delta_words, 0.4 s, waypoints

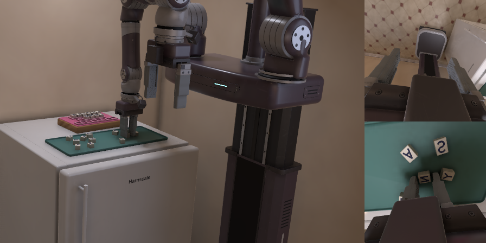R -159 531 1770, 0 100 0, 70 0 72, 30. L -20 233 1072, 0 100 0, -65 0 76, 94. Base. Camera 554, 2 26 97, 100 -8 0

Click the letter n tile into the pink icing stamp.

R left 9 away 8 ccw 1 L right 0 tipaway 0 B500500500
